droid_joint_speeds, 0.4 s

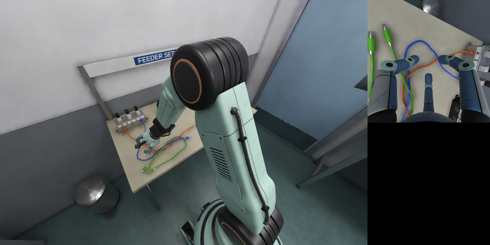R joints -3 20 123 86 20 -63, 486 112 94, 41 37 -83, 90 -33 30, 46, tips 0 -31 147, 27 16 147, -27 15 147. Torso joints 279. Base. Camera 38 163 682, 57 -41 -71, -58 -81 0

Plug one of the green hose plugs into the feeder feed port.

[0.05, 0.08, -0.06, -0.77, 0.42, 0.15, 0.67, 0.000, 0.000, 0.000, 0.000, 0.000, 0.000, 0.000, 0.000, 0.000, 0.000, 0.000, 0.000, 0.000]
